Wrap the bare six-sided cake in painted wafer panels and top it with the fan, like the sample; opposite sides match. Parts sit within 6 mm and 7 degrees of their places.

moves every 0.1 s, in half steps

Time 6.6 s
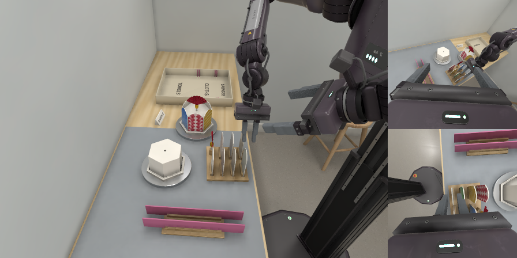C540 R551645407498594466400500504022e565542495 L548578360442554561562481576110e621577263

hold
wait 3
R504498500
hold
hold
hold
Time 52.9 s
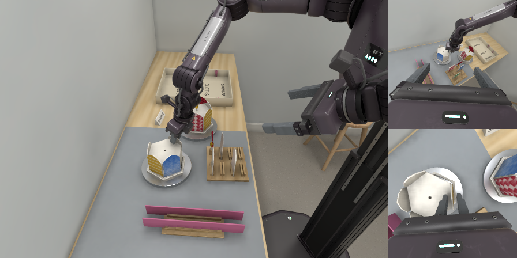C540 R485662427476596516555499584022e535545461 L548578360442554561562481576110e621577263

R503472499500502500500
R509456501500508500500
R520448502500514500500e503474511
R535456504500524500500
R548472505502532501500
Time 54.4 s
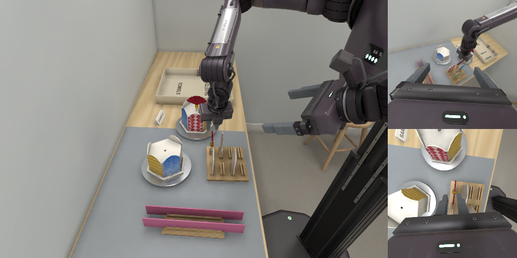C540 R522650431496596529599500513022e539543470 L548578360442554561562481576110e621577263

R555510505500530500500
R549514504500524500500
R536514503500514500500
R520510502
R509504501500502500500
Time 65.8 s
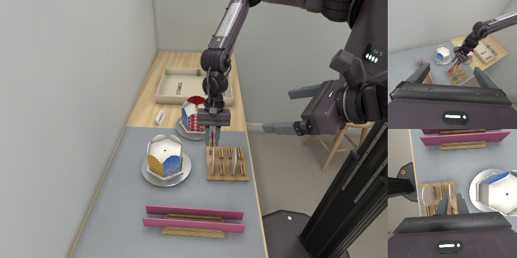C540 R520653410499596471400500503022e550541483 L548578360442554561562481576110e621577263

R512506495500498500500
hold
R503500499
hold
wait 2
R504508500
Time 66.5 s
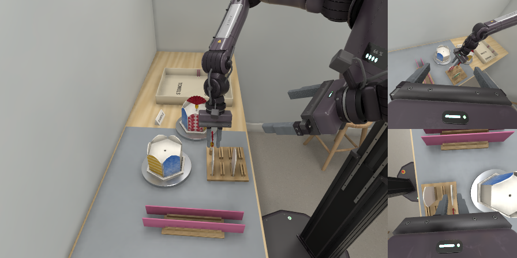C540 R521654409499596471400500503022e549542483 L548578360442554561562481576110e621577263

R504518500
R504528500
R504536500
R505532499
R503522499500502500500
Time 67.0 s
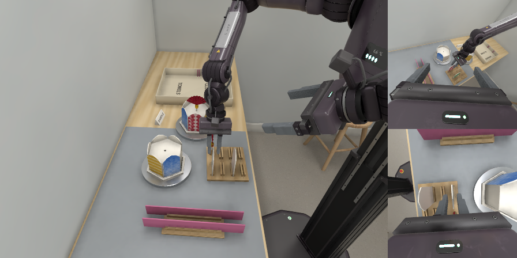C540 R522662409499596471400500503022e547545480 L548578360442554561562481576110e621577263

hold
R503500499
R503498499499500502478
hold
R502498501500500500500
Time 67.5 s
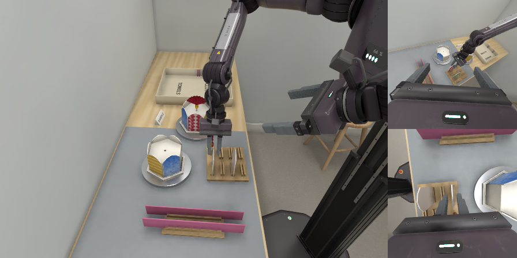C540 R522663409499596471400500503018e547546480 L548578360442554561562481576110e621577263

hold
hold
hold
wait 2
R503492499
R503482499
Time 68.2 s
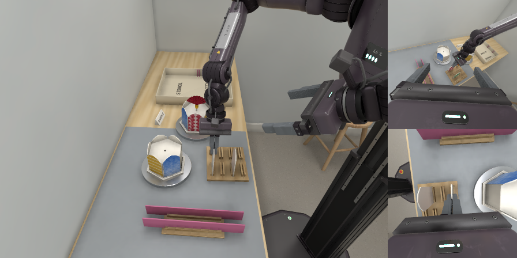C540 R522662409499596471400500503002e547545480 L548578360442554561562481576110e621577263

R497466501
R487454502
R465458505
R442470507500502500500
R425486509
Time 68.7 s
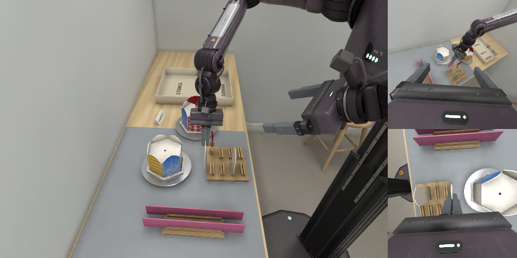C540 R511653411499596470400500504002e548542481 L548578360442554561562481576110e621577263

R417502511500502500500
R420510509500502500500
R436514506
R461510503
R481504500501502503500
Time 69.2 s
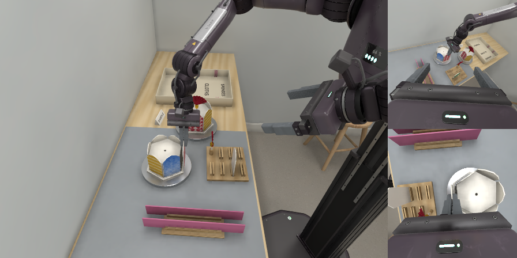C540 R494656413499596471400500505002e542544473 L548578360442554561562481576110e621577263

R495500501
hold
R503498499500500500500
hold
hold
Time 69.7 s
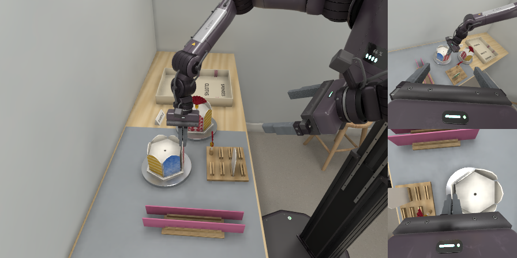C540 R493656413498596471400500506002e541544473 L548578360442554561562481576110e621577263

hold
hold
R497500501
R493504503
R493504503
R496504500499500502500
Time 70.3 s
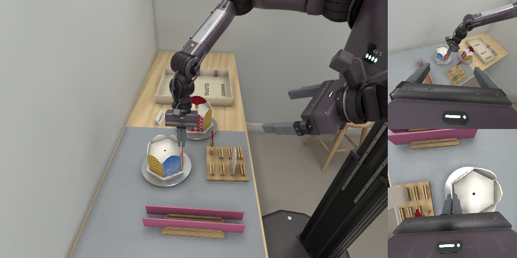C540 R492657414498596471400500506002e541544472 L548578360442554561562481576110e621577263

R498506499
R503510499
R503514499
R503518499
R503514499501500498500
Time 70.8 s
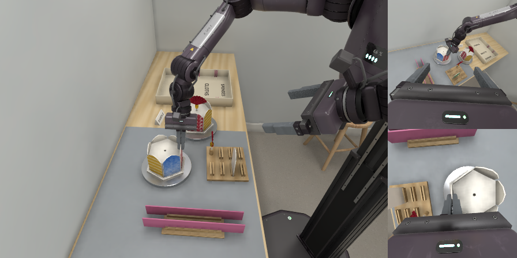C540 R491661413498595470400499506002e540547470 L548578360442554561562481576110e621577263

R502506501
R503502499
hold
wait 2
R503498499500500500520
hold
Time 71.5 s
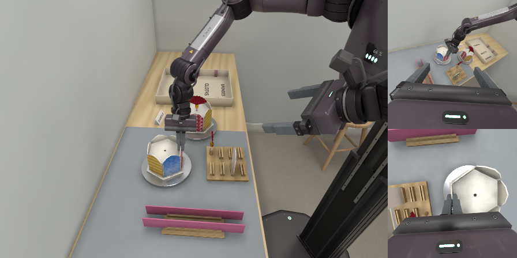C540 R491662413498596471400500506002e540547469 L548578360442554561562481576110e621577263

hold
hold
hold
hold
R503496499
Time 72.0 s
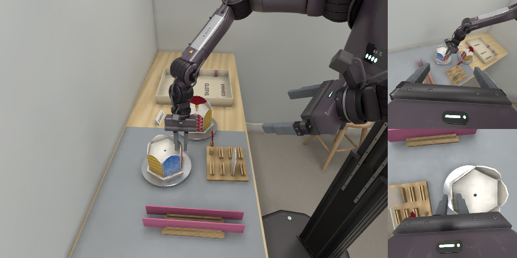C540 R491662413498596471400500506022e540547469 L548578360442554561562481576110e621577263

R503488499
R504476500
R510458503
R517446510
R539454521500498500500
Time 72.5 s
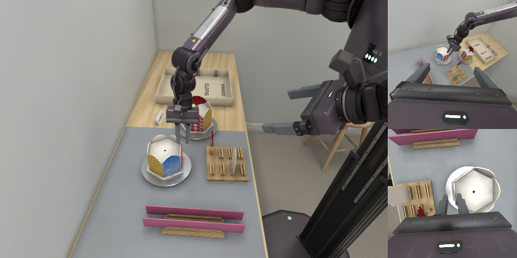C540 R493654415498596471400500506022e542543474 L548578360442554561562481576110e621577263

R560468531
R572482540500498500500
R575492542
R575504542500498500500
R574512539
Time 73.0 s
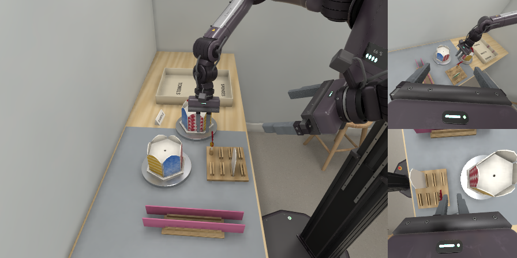C540 R514650427498596471400499504022e557540489 L548578361442554561562481576110e621577263

R562520532501498498500
R547526526
R529524515
R513516505
hold
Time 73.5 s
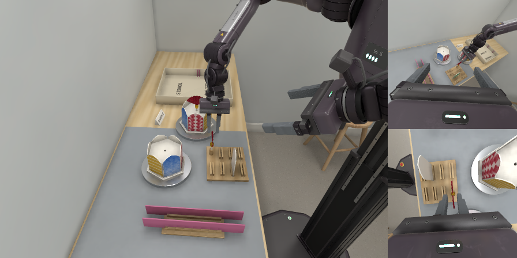C540 R522656431499596471400500503022e563541493 L548578361442554561562481576110e621577263

hold
hold
hold
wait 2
R503508499
R503518499
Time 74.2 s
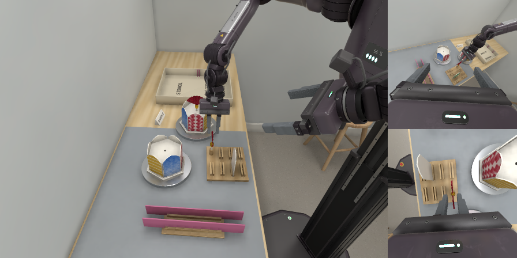C540 R522658431499596471400500503022e562541493 L548578361442554561562481576110e621577263

R503530499
R503536499499500502500
R504530498
R502520497
R503510499
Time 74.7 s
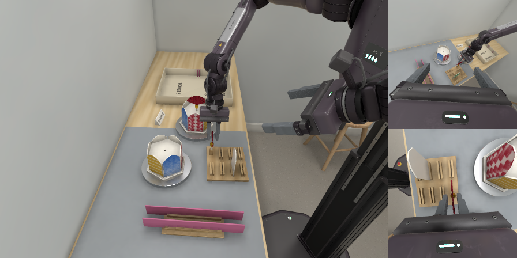C540 R522665431499596470400500503022e559544490 L548578361442554561562481576110e621577263

hold
hold
R503498499500500500485
hold
hold
hold
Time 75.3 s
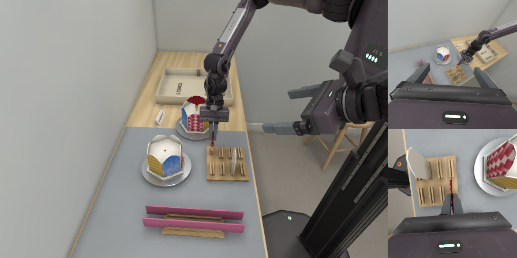C540 R522666431499596470400500503005e559544490 L548578361442554561562481576110e621577263

hold
R503498499500500500497
hold
hold
R503498499500500500508
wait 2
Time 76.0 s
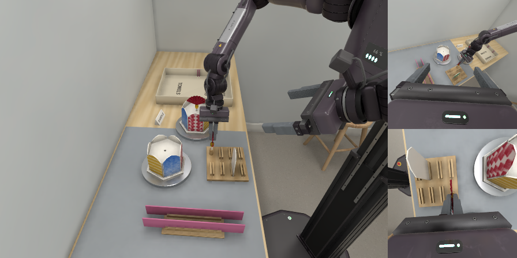C540 R522666431499595470400500503004e559544490 L548578361442554561562481576110e621577263

hold
hold
hold
R504490498
R504480498
R503464499
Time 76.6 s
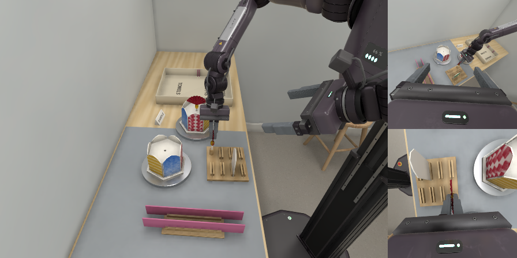C540 R523663431499596470400500503005e560544491 L548578361442554561562481576110e621577263

R500448500
R498434499
R493424496
R482416492
R468416488500502500500
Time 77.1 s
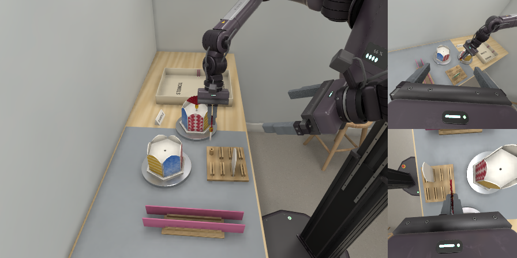C540 R519643431498595470400500504005e567539496 L548578361442554561562481576110e621577263

R448428481
R431444475e452486471 Le497500501
R418464470
R412482468
R413500469500502500500
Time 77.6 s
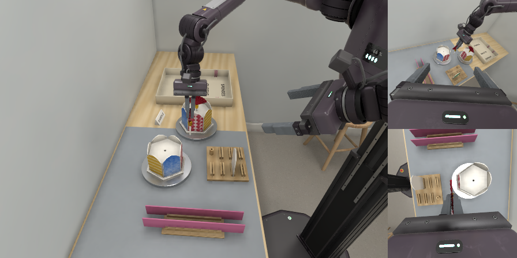C540 R497632423499595470400500504005e555536488 L548578360442554561562481576110e621577263

R415510471
R429524474
R447532480
R471528490
R490518497
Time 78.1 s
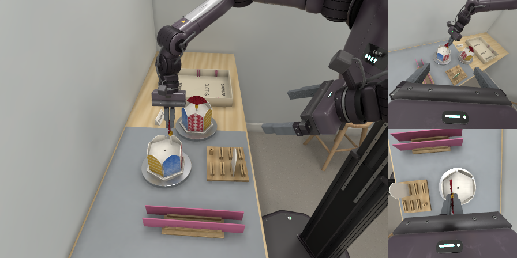C540 R482639418499595470400500505005e542539474 L548578360442554561562481576110e621577263

hold
hold
hold
hold
hold
R493500491500502500500
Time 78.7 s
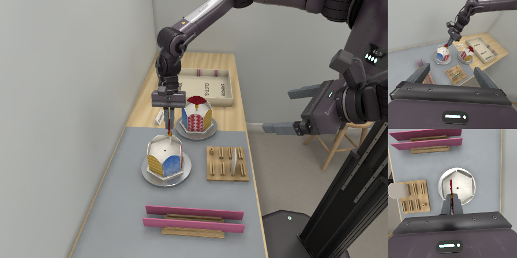C540 R481640418498595470400500505005e541540473 L548578360442554561562481576110e621577263

R484502484
R482504480
R482506483
R490506489
R498506496
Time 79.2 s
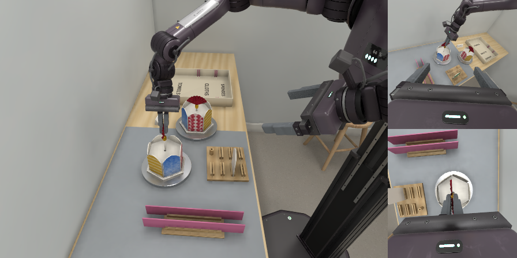C540 R477642415498595470400500506005e538541468 L548578360442554561562481576110e621577263

R502508501
R504510500
R503516499
R503522499
R504526498
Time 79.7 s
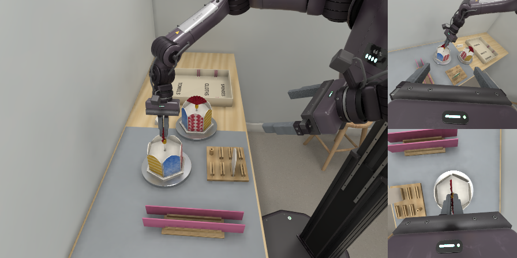C540 R477646415498595470400500506005e537543466 L548578361442554561562481576110e621577263

R503526499
R503518499
R503510499
R503504499
hold
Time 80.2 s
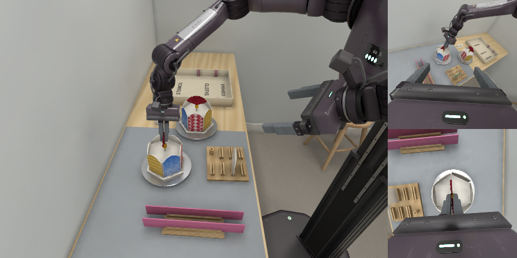C540 R476651415498595470400500506005e537546465 L548578360442554561562481576110e621577263

hold
R503498499502500501517
hold
R504496500500500500500
hold
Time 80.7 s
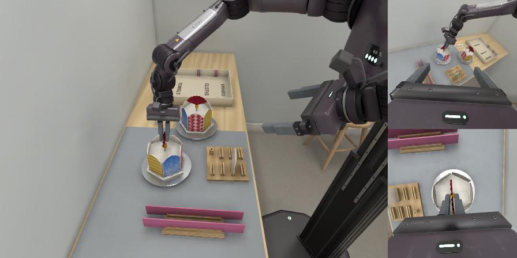C540 R477651415498596470400500506010e537546465 L548578360442554561562481576110e621577263

R503498499
hold
R503496499
R503486499
R503474499
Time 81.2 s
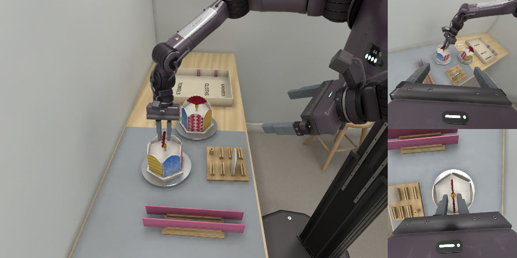C540 R477650415498595470400500506022e537545465 L548578360442554561562481576110e621577263

R505456499
R512442500e505468515
R527440502
R542444504
R551448505
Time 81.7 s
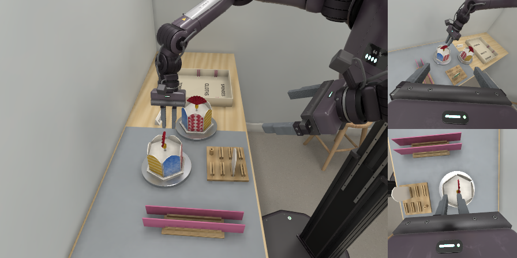C540 R483635415498595470400500506022e541538473 L548578360442554561562481576110e621577263

R557452506
R558454504
R552458503
R538468502
R525480501
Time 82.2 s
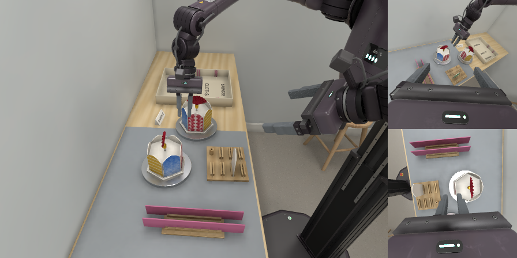C540 R496624417498595470400499506022e550534484 L548578361442554561562481576110e621577263

R514490499
hold
hold
hold
hold
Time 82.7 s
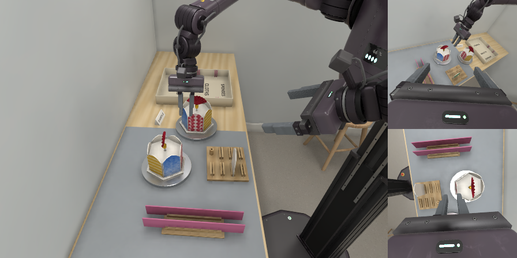C540 R496624417498595470400500506022e551534485 L548578360442554561562481576110e621577263

hold
hold
hold
hold
hold
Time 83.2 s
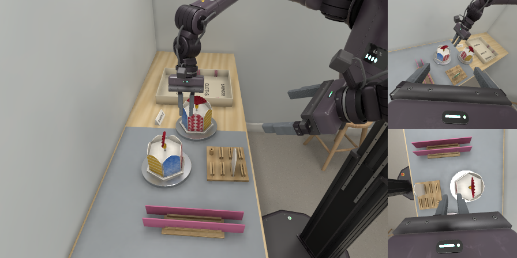C540 R496624417498595470400500506022e551534485 L548578361442554561562481576110e621577263

done
